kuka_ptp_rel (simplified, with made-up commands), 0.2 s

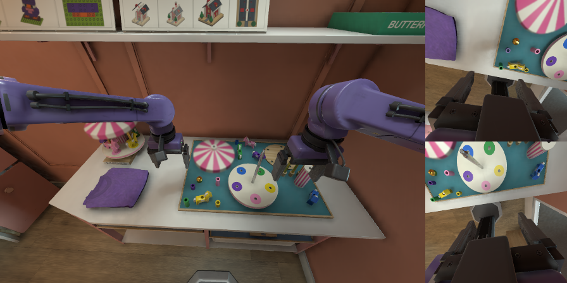R joints 151 60 59 124 -14 -117 97, 369 -218 1096, -1 0 -100, 0 -100 0, 94. L joints 158 20 30 109 -10 -75 59, 456 151 1028, -1 0 -100, 0 -100 0, 94. Torso joints 704. Base. Camera 140 3 1426, 74 1 -68, 2 -100 0

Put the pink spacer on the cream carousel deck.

R: PTP_REL {A1 -1.58, A2 -0.98, A3 -0.09, A4 -1.63, A5 -0.93, A6 0.60, A7 -1.26}
L: PTP_REL {A1 -1.95, A2 -0.59, A3 0.01, A4 -2.04, A5 0.15, A6 -0.39, A7 -0.56}
SET_base({forward 5.2, left -0.1, turn_left -1.36})
